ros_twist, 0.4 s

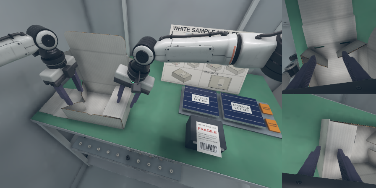R 485 65 949, 7 31 -95, 21 93 32, 47. L 525 296 945, 0 1 -100, 97 -24 -1, 72. Base. Head 0 48. Camera 145 -1 1372, 67 0 -74, 0 -100 0

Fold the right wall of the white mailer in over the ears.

right_twist: {linear: {x: 0.002, y: 0.007, z: -0.001}, angular: {x: 0.00, y: 0.00, z: 0.00}}
right_gripper: {position: 0.047}
left_twist: {linear: {x: 0.006, y: 0.052, z: 0.002}, angular: {x: 0.00, y: 0.01, z: 0.03}}
left_gripper: {position: 0.072}
cmd_vel: {linear: {x: 0.000, y: 0.000}, angular: {z: 0.000}}
head: {pan: 0.00, tilt: 0.00}
